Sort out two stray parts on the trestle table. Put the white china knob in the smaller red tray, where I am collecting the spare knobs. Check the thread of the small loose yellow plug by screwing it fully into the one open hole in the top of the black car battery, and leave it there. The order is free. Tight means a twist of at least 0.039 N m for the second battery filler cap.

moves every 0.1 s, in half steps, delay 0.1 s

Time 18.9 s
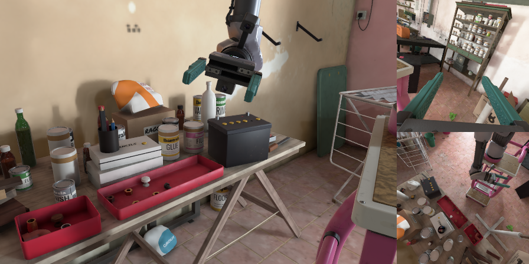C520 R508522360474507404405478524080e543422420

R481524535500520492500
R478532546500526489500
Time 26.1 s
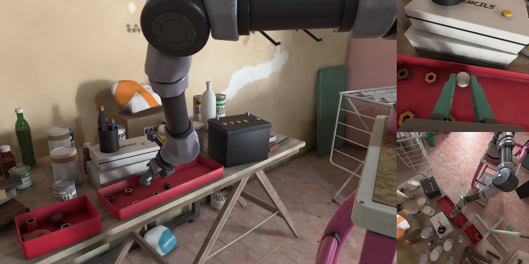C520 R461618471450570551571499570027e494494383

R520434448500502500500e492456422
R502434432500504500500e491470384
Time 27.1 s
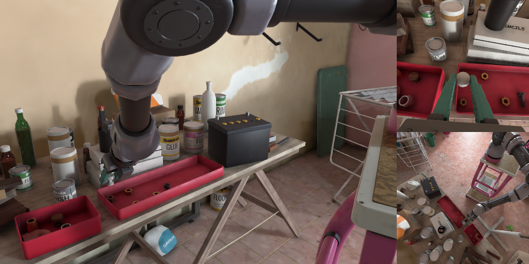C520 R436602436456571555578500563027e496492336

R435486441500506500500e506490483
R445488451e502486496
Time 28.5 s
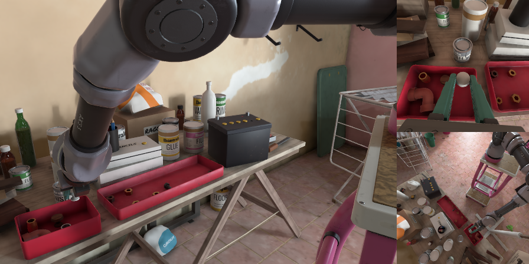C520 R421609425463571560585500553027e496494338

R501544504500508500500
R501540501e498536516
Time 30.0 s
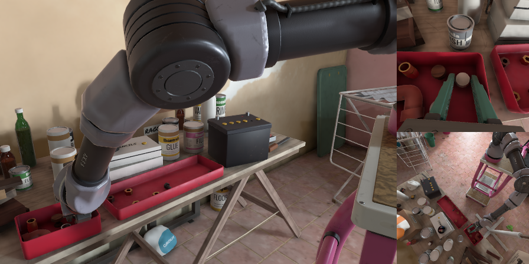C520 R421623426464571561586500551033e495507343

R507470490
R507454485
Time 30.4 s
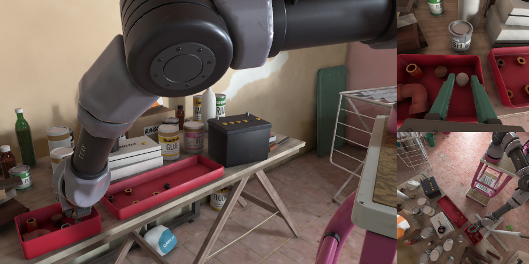C520 R423615423464571561586500551033e496500338

R513424490494498494497
R522416512489498491500
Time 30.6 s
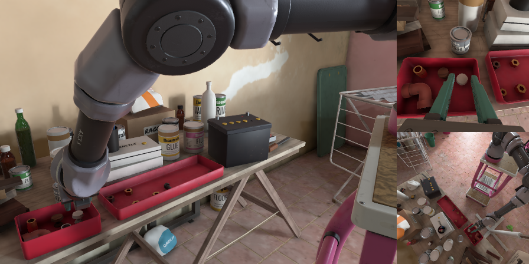C520 R424608422465573559586500551033e496491339

R532422536485498490500
R540442565480498488500
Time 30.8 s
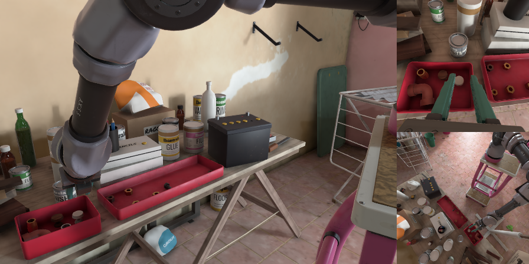C520 R427600426467577555585499552030e495478347

R545464582478498485500
R546474594478496485500
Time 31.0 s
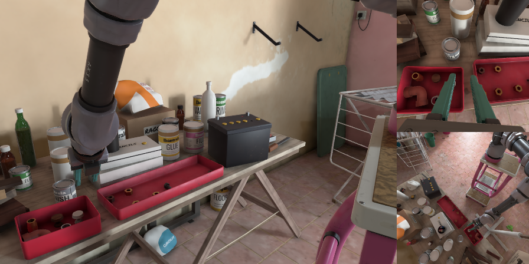C520 R431596433471582549585499553030e496468363

R543474594478496485500
R545476593479496487500
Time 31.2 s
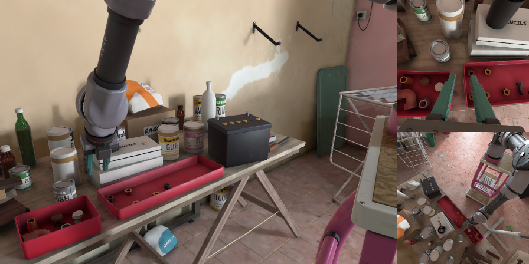C520 R435594443474587542584499554030e500460385

R546474594479498487500
R546476592478496485500
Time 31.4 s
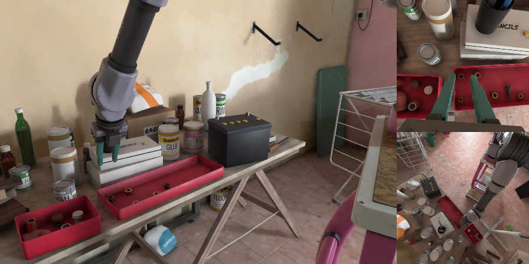C520 R440592452478591536583499555030e508457405

R545476593478496485500
R545478593475496485500
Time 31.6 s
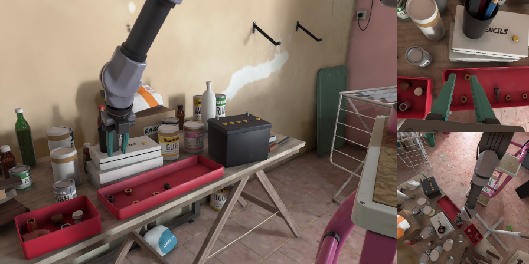C520 R444589462482594529583498556030e518458422

R542478590473496484500e588550629
R539478593478496485500e584566614
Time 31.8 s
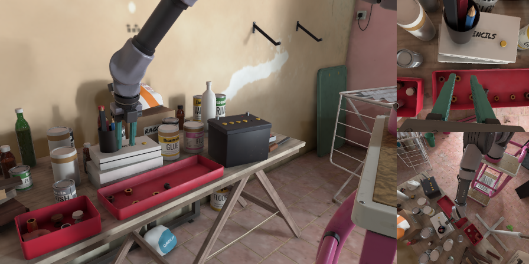C520 R449587474489598518581499558030e527462436

R533480593480496488500e569576589
R523486594483498488500e547596566
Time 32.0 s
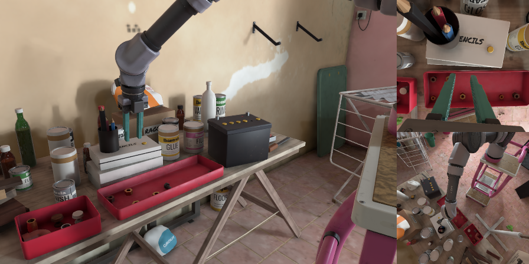C520 R453585484493599511581500559030e534470446

R514494589483498488500e523618542
R508512575486498491500e500626517
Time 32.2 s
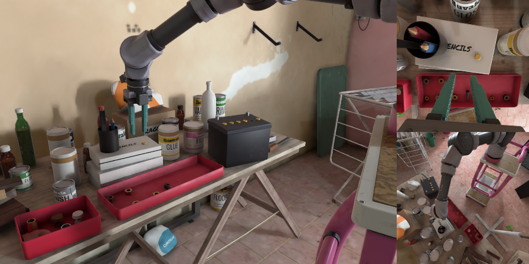C520 R453585491496600506580500559030e537482451

R507526557490498493500e479620492
R503532535494498494500e469600477
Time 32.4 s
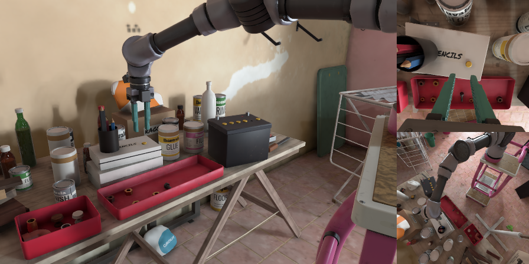C520 R454587498498600502580500560030e535494450

R504528521496500496500e470578471
R501514510
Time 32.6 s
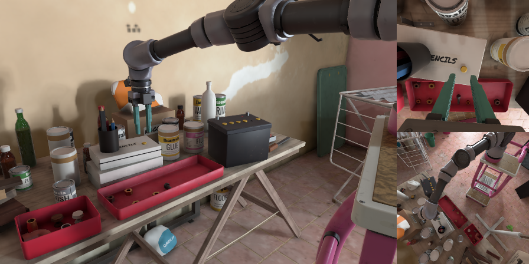C520 R455591501500600500580500560030e532502448

R501504501
hold
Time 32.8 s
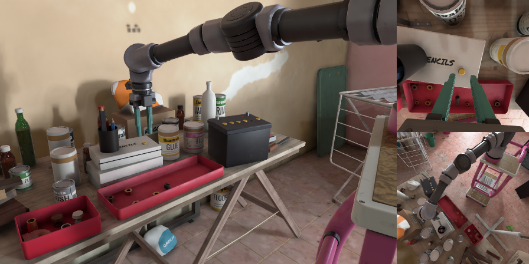C520 R455592501500600499580500560030e532504447

hold
R499496499
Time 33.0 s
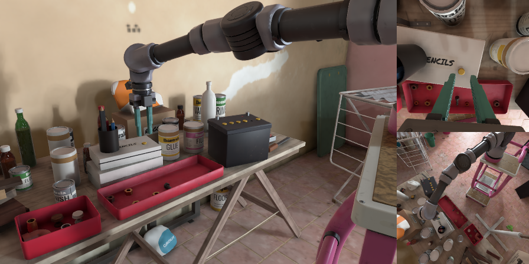C520 R455592501500600500580500560030e532504447

hold
R499504496500500500496
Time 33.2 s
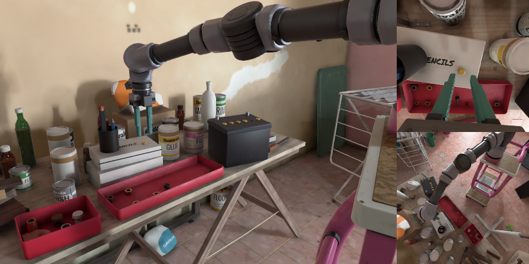C520 R455592501500600500580500560030e531504447

R497518494
R497528494
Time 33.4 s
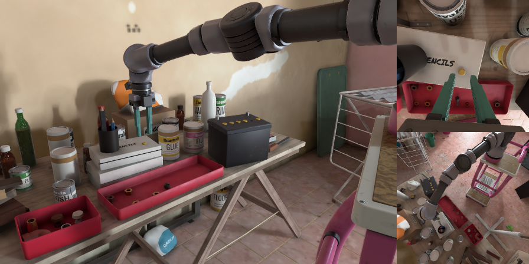C520 R454593501500600500580500560030e530506446

R499532496
R499526499
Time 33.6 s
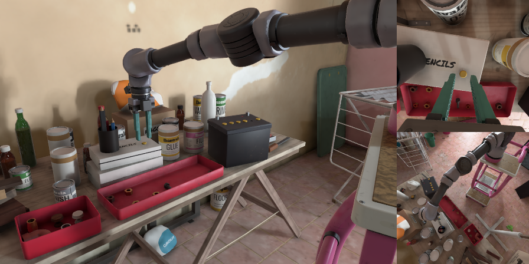C520 R454597501500600500580500560026e529509444

R499520496
R500510497
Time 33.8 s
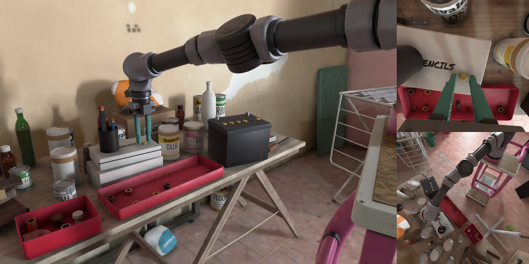C520 R454600501500600499580500560026e527512441

hold
hold
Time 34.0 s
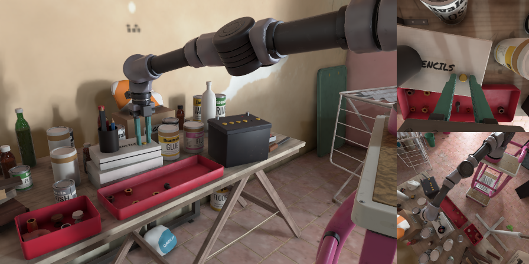C520 R454600501500600500580500560026e527513441

R501496499
hold
R501496499503500500496
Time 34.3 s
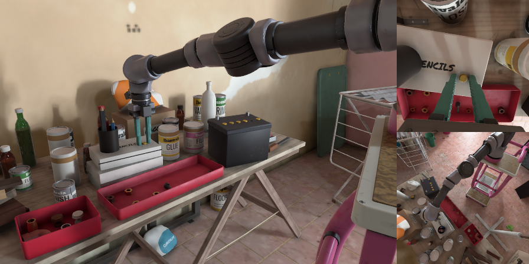C520 R454600501500600500580500560026e527513441

hold
R500496497500500500500
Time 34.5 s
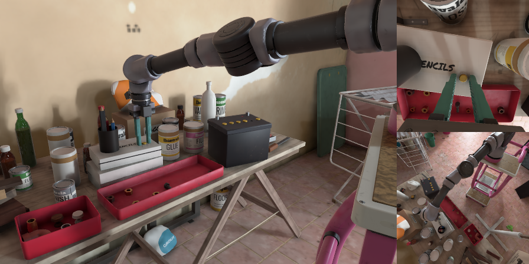C520 R454600501500600501580499560026e528512443

R500498497
R500498497500500500496
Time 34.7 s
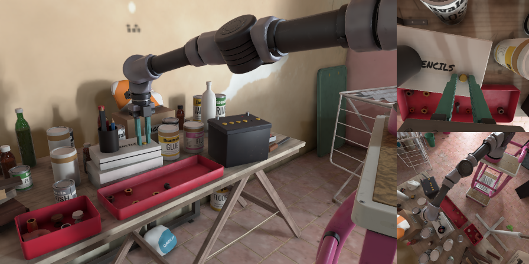C520 R454600501500600500580500560022e527513441

hold
R500496497500500500496
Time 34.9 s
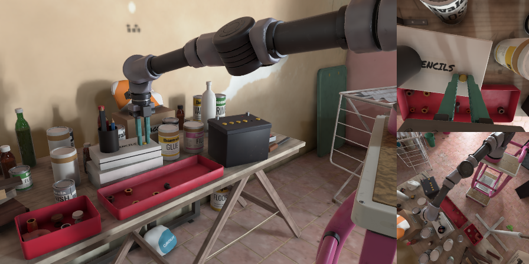C520 R454600501500600500580500560018e527513442

hold
R502498496500500500496
